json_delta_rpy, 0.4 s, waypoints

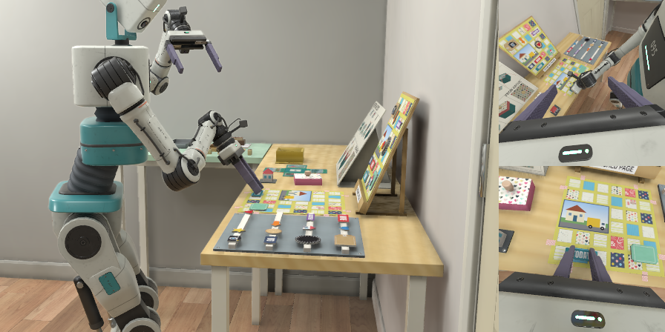R 480 -11 822, 56 -19 -80, -32 -95 0, 35. L 315 153 1198, 27 -71 -65, -94 -33 -3, 128. Base. Camera 110 -1852 1236, 18 97 -18, 98 -18 0

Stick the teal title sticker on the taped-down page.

{"right": {"position": {"x": 0.7, "y": -18.1, "z": 17.6}, "rotation": {"roll": 0.1, "pitch": 2.3, "yaw": 3.9}}, "left": {"position": {"x": 0.9, "y": 0.3, "z": 0.1}, "rotation": {"roll": 0.0, "pitch": 0.1, "yaw": 0.0}}, "base": {"forward": -0.2, "left": 0.0, "turn_left": 0.0}}
